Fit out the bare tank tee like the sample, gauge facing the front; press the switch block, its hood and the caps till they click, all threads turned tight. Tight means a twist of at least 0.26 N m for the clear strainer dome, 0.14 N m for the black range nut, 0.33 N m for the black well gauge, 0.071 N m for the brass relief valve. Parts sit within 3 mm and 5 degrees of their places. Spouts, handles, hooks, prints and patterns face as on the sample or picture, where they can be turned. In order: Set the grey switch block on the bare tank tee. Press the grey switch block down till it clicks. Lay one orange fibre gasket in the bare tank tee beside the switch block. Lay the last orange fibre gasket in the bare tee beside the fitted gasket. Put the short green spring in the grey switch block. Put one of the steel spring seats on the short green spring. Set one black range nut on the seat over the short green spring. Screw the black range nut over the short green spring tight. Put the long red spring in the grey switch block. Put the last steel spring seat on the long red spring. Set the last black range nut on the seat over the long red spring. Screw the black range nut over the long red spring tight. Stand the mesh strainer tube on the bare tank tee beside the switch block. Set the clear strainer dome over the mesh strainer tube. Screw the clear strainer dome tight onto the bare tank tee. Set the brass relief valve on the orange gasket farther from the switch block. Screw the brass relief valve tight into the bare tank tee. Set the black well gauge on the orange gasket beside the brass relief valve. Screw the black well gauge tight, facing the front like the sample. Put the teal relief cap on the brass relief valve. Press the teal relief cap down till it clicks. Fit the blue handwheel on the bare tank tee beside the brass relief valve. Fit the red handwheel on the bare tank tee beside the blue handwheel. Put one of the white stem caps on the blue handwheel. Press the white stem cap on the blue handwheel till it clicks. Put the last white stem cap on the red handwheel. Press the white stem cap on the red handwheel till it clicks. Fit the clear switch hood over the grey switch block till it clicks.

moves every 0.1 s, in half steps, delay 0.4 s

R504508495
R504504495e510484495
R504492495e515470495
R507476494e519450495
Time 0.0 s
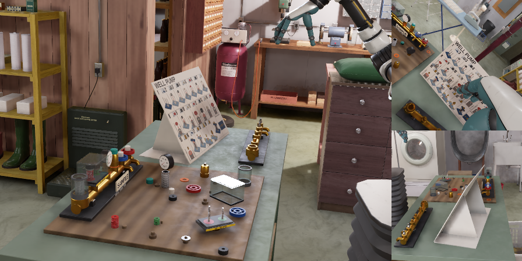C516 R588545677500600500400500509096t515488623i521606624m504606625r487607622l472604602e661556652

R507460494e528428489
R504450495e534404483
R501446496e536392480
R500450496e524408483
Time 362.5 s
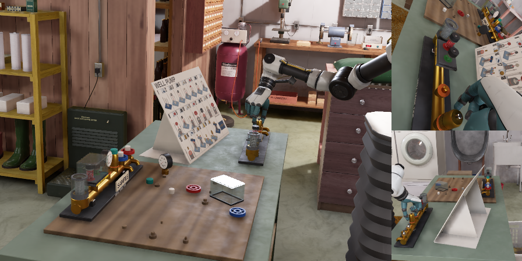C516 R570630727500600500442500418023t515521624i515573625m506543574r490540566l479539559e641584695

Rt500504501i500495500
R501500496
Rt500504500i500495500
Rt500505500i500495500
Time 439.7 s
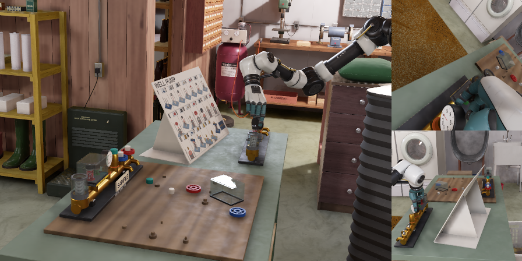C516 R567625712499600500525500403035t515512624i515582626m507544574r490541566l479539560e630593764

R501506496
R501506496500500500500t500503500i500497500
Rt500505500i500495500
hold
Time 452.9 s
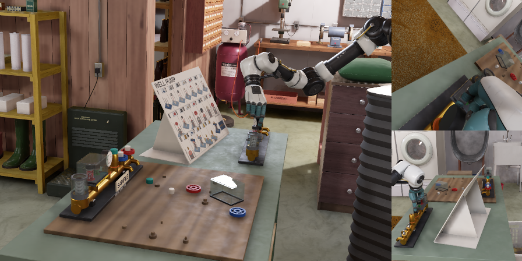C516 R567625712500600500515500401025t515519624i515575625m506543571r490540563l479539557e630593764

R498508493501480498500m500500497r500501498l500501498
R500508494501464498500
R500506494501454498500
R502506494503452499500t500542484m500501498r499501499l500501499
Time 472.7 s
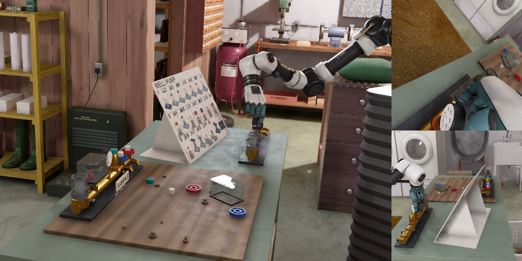C516 R566625712499600504509505401036t516512625i514582625m506544566r490542558l478542552e629593761

R495510490499604502500m500500502l500500502
R495510492501608503500r500500501
R494510493500612504500r500500501l500500501
R495510496501612503500
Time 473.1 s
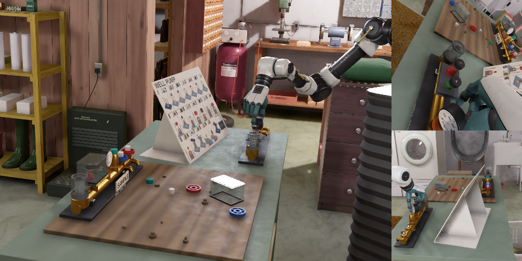C516 R567625712501600504450503413036t515512624i515583625m506544572r490540563l479539557e639600768

R496510499501612503500
R496508499504612501500
R496510499504610501500
R496508499502612501500
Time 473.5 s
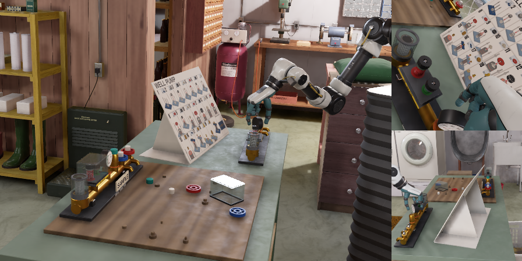C516 R567625711502600501405502470036t515512624i515581625m506544574r490540566l478539559e650611751

R498508499502612501500
R499506497502586501500
R499508497502542501500
R500508496501512498500
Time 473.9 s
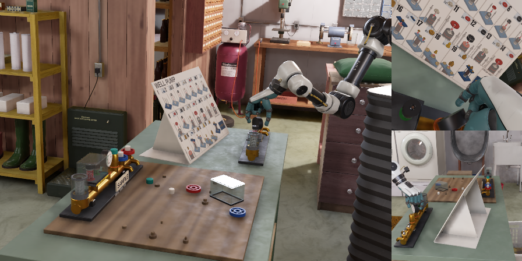C516 R567625711501600500415501553036t515512624i515581625m506544574r490540566l479539560e653610729

hold
hold
R498504495t500505500i500495500
R498504495
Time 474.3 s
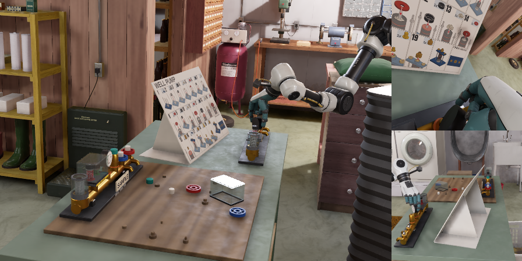C516 R567625712500600500449500586036t515512624i515581625m506544574r490540566l479539560e647604719

Ri500495500
R499506497500500500500t500504500i501500500
Rt500504500i501500500
R498506495500492500500t500501500i500499500
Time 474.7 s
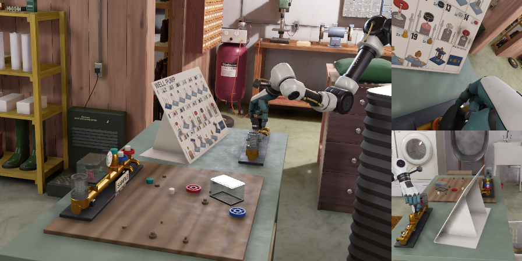C516 R567625712501600500449500586032t515514625i515579625m506544574r490540566l479539560e647604719

R498506495500456500500t501512498i501487498m500500498r500500499l500501499
R497508497501416498500t502523495i502475495m500500497r500500497l501500497
R500508496501390498500t502531491i504469491m500500497
R498508495501386498500m500500497r500500497l501501497
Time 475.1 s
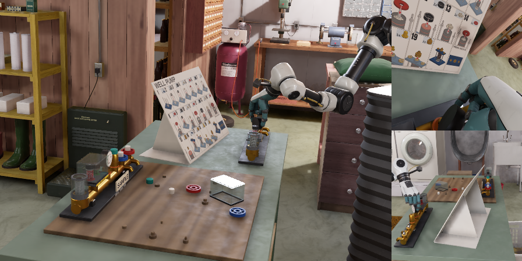C516 R567625712501600500449500586029t515517625i516578625m506544574r490540566l479539560e647604719

R497510492501386498500t501533490i504469491m500500497r500500497l501500497
R495510492501384498500m500500497r500500497l500500498
R495510492501386498500m500500497r500500497l500500498
R497510492501384498500
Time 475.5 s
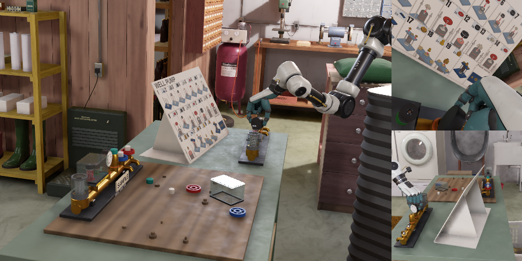C516 R567625712501600501410501544026t516518624i515575625m506544571r490540563l479539557e652610728

R497512490499384497500t501533490i504471491m500500497r500501497l500501498
R497512490500386496500
R499512491500390496500i504470491m500500497l500501498
R498512493501398496500t501533490r499501498
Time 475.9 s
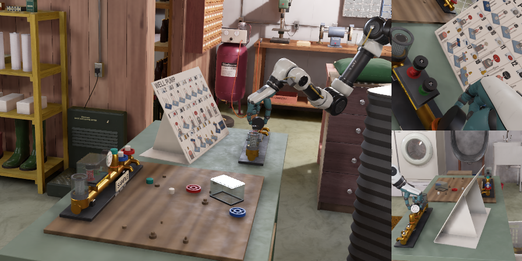C516 R567625712501600503406502466026t516518625i515574625m506544567r490540560l479540554e650611749

R498510495501400496500
R497508497501398496500t500533490m500501499r499501499l500501499
R496506499501394496500
R496506499501390496500r500502499
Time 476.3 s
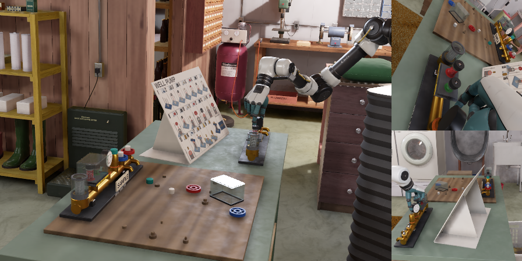C516 R567625712500600504457503410026t516518625i514574625m506544564r490541557l479541552e640601768

R497506497501410496500
R500504496503450497500
hold
hold
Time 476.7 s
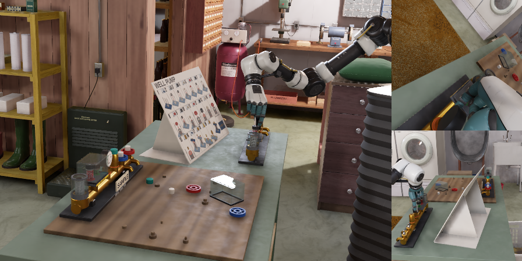C516 R567625712498600503526504403026t516518624i514574625m506545563r490542556l478542551e630594761

hold
R497506497t499517497i503484497
Rt501500500i500499500
R497506497503506499500t500498500i500502500
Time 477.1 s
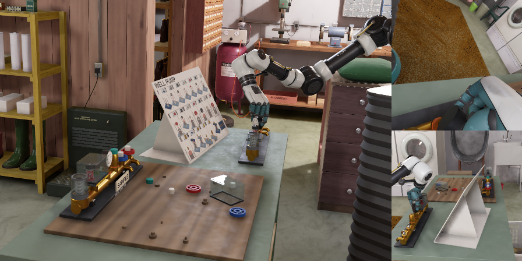C516 R567625712498600503554503416026t516518624i514574625m506545563r490543555l478542551e625590750

R497506497503520499500t500496500i499504500
R497506497503554499500t499493500i500507500m500499503r500499502l500499501
R500508496502588501500t499495500i500506500m500499507r500496503l501497503
R501508492500602500500t499498500i501502500m500498507r500499505l500499504
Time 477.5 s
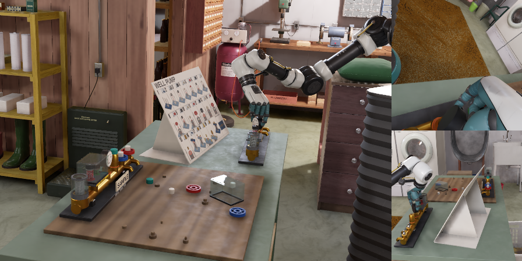C516 R567625712498600503554503416029t517517625i514576625m506545563r490543555l478542551e625590750

R502510488499602502500m500500506r500499504l500499503
R499510485499600502500i501498500m500500505r500500507l500501504
R499510485499600502500r500499505l501499504
R497510486499602502500t500501500r500500504l501499504
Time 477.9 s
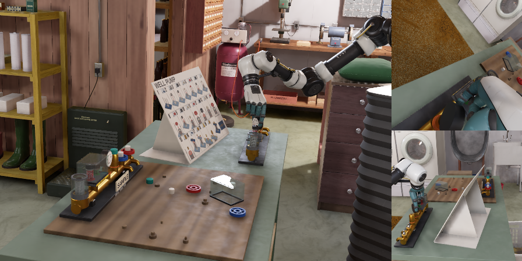C516 R566625713499600504513505401037t516511625i514583625m506544568r490541558l478540553e629593760

R495510490499608504500
R495510492499612504500
R494510493500612504500
R496510494501612503500
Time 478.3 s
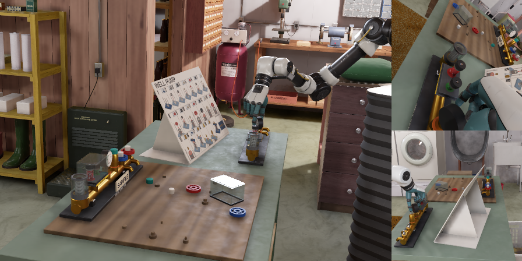C516 R567625712501600504453504412036t515511625i515581625m506543573r490540564l478540557e638599769

R497510497502614501500
R496510499502616501500
R496510499504614501500
R496508499504614501500
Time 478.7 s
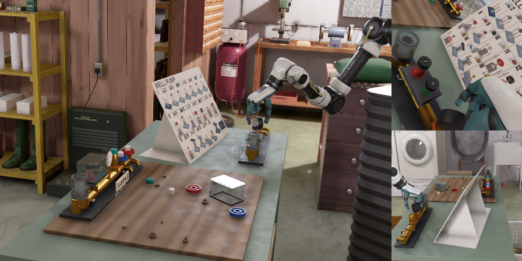C516 R567625712502600500405502469035t515512625i515581625m506543574r490540566l479539559e649610753

R498508499502612501500
R498508499502586501500
R499506497502546501500
hold
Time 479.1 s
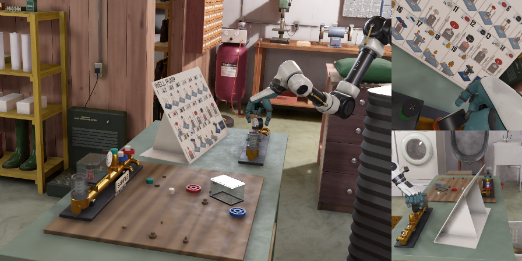C516 R567625711501600499415501553035t515512625i515581625m506543574r490540566l479539559e653611730

hold
hold
R498508495t500504500i500495500
hold
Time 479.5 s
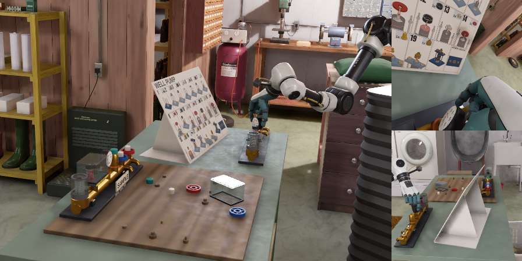C516 R567625712499600500450500587035t515512625i515581625m506543574r490540566l479539559e648604719

Rt500504500i500495500
R497508497498498499500t500504500i499500500
Rt500504500i500501500
R500506496501492498500t499500500i500499500
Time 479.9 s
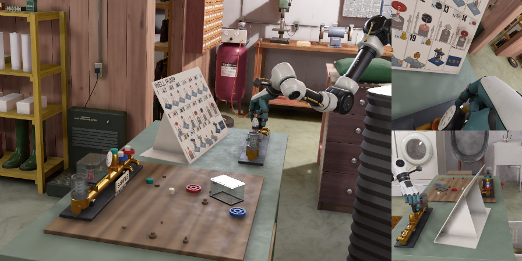C516 R567625712499600500450500587034t515513625i515580625m506543574r490540566l479539559e648604719

R500508496501456498500t500512498i501487498m500500499r500500499l500500499
R497508497501416498500t501523495i503476495m500500497r500500497l501500498
R497508497501392498500t502532491i504469491l501500497
R498508495501384498500m500500497r500500497
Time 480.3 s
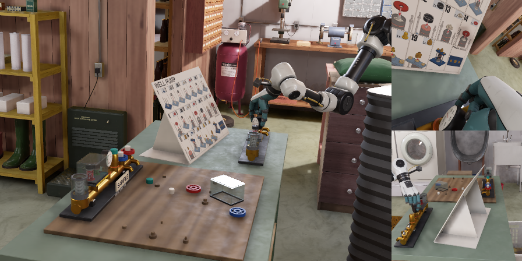C516 R567625712500600499449500586029t516517625i515578625m506543574r490540566l479539559e648604719

R497508492500384500500t502533490i504470491m500500497r500500497l501501497
R495510492500382500500t501533490m500500497r500500497
R495510492500384500500m500500497r500500497l500500498
R497510490501384498500m500500497r500500497l500500498
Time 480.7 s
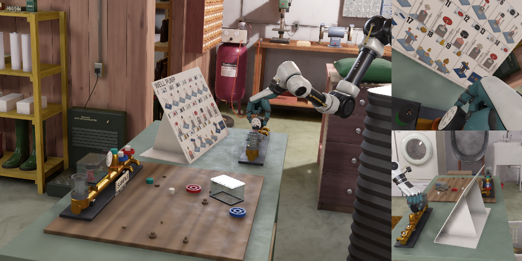C516 R567625712501600500410501544026t516518625i515575625m506543571r490540563l479539557e652610728

R497512490501386498500
R497512490501388496500m500500497r500501497l500501498
R499512491501392496500
R499512491501396496500
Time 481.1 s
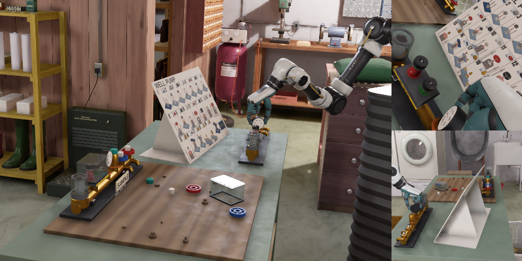C516 R567625712501600502406501465026t517518625i515574625m506544567r490540560l479539554e650611750

R500510496501396496500t501533490m500501498r499501499l500501499
R499508497501396496500
R499506497501392496500
R499506497501388496500m500501500r500502499l500501500
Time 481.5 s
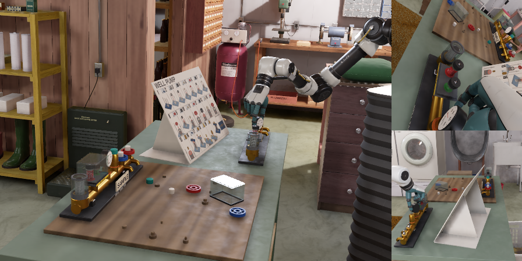C516 R567625712500600504456503410026t516518625i515574625m506544564r490541557l479540552e639601768

R499506497501404496500
R499506497503446497500
hold
hold
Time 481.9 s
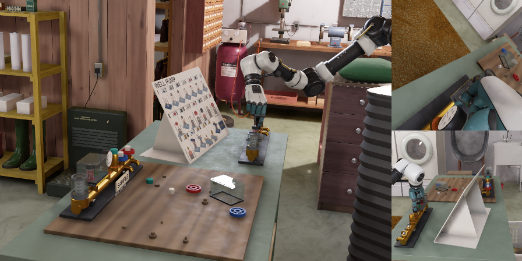C516 R567625712498600503527504404026t517518625i515575625m506545563r490542556l478541551e630594761

hold
R499506497502498501500t500519496i502483496
R500506496502500501500t500502500i500498500
R498506495504506501500t500498500i500502500
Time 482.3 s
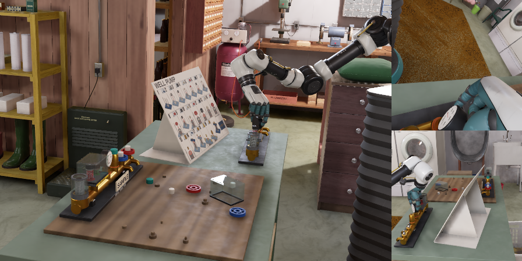C516 R567625712499600503557503418027t516518624i515575625m506545563r490543556l478542551e624590749

R498506495504520501500t500496500i500503500
R498506495502556501500t500492499i500506500m500499502r500499502l500499501
R500508496500588500500t499494500i500506500m500499506r500498504l501498503
R500508494499602502500t499498500m500498507r500496505l501498506
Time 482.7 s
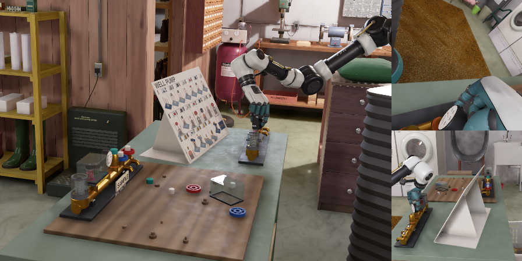C516 R567625712498600503557503418029t516517625i515576625m506545563r490543556l478542551e624590749

R500510489499604502500i500499500m500499507r500498506l500499504
R499510485499600502500m500500505r500500504l500500502
R499510485499600502500t500501500m500500504r500501503l500500502
R497510486499602502500r500500502
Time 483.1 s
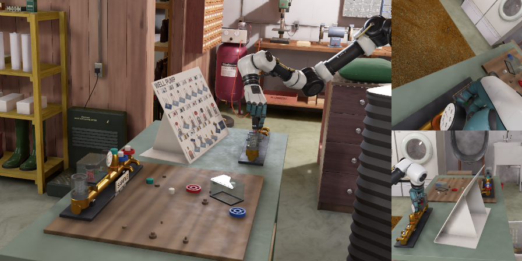C516 R566625712499600505516505401038t516510624i515583625m506544567r490542559l478540553e628593759

R496510488499606504500r500500502
R495510492499612504500r500500502l501500501
R496510494501614503500l501500501
R496510494501614503500
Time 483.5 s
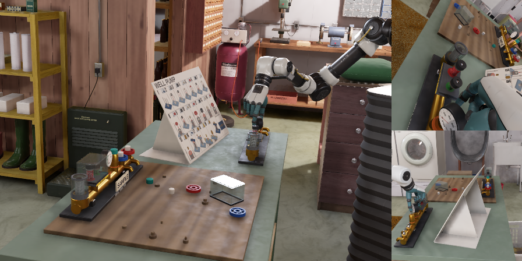C516 R567625712501600504447504416035t515512624i515581625m506543573r490541564l478540557e638599769

R497510497501614503500l500499501
R496510499504614501500
R496508499504614501500
R496508499502614501500
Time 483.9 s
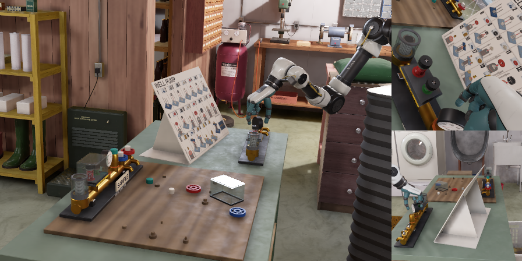C516 R567625712502600501403502477035t515512624i515581625m506543574r490540566l479540559e649610753

R498508499502614501500
R498508499502586501500
R499506497502546501500
hold
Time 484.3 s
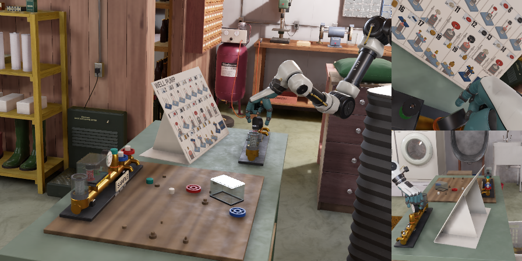C516 R567624711501600500415501552035t515512624i515581625m506543574r490540566l478539559e653611730

R500506496
hold
Rt500505500i500495500
hold
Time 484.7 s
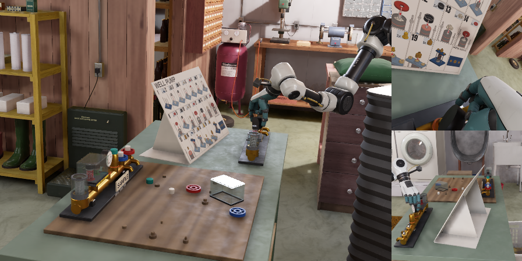C516 R567625712500600500449500586035t515512624i515581625m506543574r490540566l478539559e647604719

Ri500495500
Rt500504500i500500501
hold
R498508495500498500500t499500500i501498500
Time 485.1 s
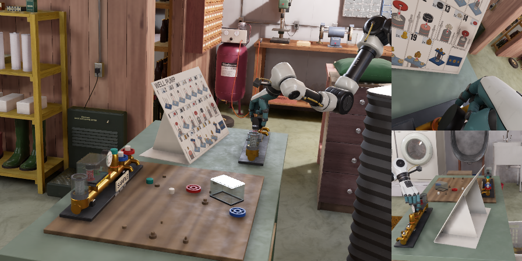C516 R567625712500600500449500586034t515513624i515580625m506543574r490540566l478539559e647604719

R497508497501488498500t500512498i501486497m500500499r500500498l501500499
R497508497501452498500t502524495i503474494m500500497r500500497l501500497
R498508495499412497500t503531491i504469491
R498508495499390497500m500500497r500500497l501500497
R498508495501386498500t503533490i504469491m500500497r500500497l501501497
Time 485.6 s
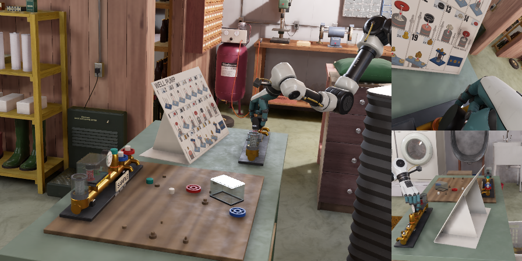C516 R567625712500600500448500585028t515517625i515578626m506543574r490540566l478539559e647604719

R497508492500384500500m500500497
R495510492500384500500m500500497r500500497l500500498
R495510490501386498500t501532491i504470491m500500497l500500498
R495512490501384498500m500500497r500501497
